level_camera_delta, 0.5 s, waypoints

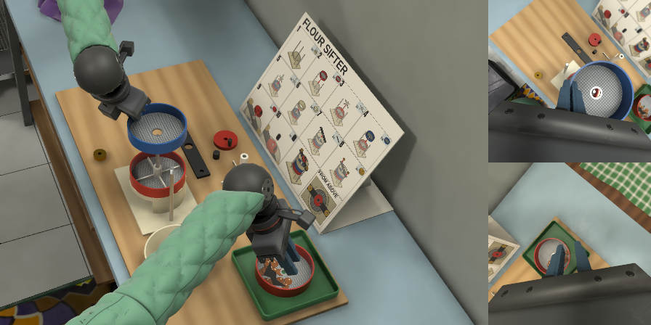R 181 1211 871, 46 88 -9, -19 0 -98, 20. L -139 1139 1173, 24 88 40, 86 0 -52, 2. Base. Camera 1369, 6 73 68, 100 -7 0

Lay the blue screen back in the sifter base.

R500500500 L501550500500500501498 B500500500
